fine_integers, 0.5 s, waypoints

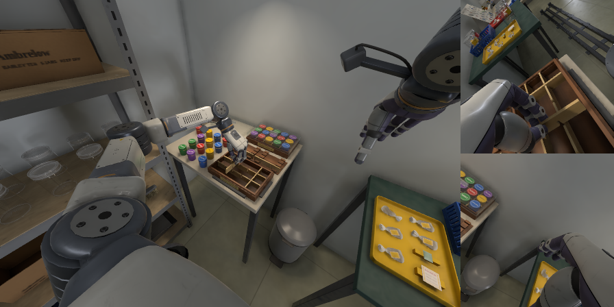R 519 0 335, 0 0 -100, 100 0 0, 96, tips 15 -12 123, 21 106 124, 4 106 125, -13 107 122, -28 104 102. L 516 355 79, 0 -3 -100, -2 100 -3, 0, tips 16 -41 123, 24 -53 125, 7 -53 125, -9 -40 59, -18 -34 61. Base. Camera 115 54 544, 58 49 -65, 64 -77 0
51915,-41,33544,-22212,-22214,-8,9600,1496,-1202,12307,2111,10563,12424,395,10632,12533,-1254,10667,12163,-2814,10435,10223,51581,35453,7879,388,-31382,433,0,1556,-4077,12347,2424,-5301,12540,651,-5329,12498,-923,-3999,5936,-1815,-3443,6130,0,0,0

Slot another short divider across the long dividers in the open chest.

51902,-49,33544,-22213,-22209,-15,9600,1492,-1200,12307,2112,10562,12425,393,10631,12533,-1256,10666,12164,-2815,10434,10224,51531,35528,7280,375,-31440,1622,0,2108,-7727,10138,1834,-3253,11511,398,-3408,11339,-941,-4002,5883,-1709,-3458,6154,0,0,0
